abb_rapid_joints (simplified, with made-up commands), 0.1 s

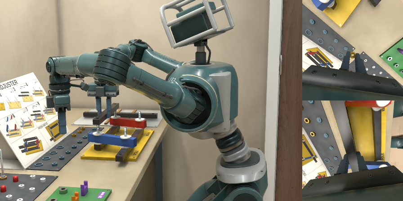R joints 113 16 -95 99 -68 88 -9, 394 0 126, 0 0 -100, -100 -2 0, 25. L joints 133 46 -126 99 -62 84 72, 458 250 136, 0 0 -100, -49 87 0, 16. Torso joints 247. Base. Camera -96 1515 516, 19 -96 -21, -98 -19 -2
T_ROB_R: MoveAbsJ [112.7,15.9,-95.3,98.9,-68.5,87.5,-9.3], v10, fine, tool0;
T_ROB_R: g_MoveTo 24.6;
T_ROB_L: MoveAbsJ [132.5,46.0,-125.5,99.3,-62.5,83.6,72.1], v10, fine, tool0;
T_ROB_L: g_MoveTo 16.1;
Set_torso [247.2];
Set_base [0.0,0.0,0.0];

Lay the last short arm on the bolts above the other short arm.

T_ROB_R: MoveAbsJ [112.2,16.0,-95.8,99.4,-69.0,87.1,-9.0], v40, fine, tool0;
T_ROB_R: g_MoveTo 12.7;
T_ROB_L: MoveAbsJ [132.6,46.0,-125.5,99.4,-62.5,83.6,72.1], v10, fine, tool0;
T_ROB_L: g_MoveTo 6.8;
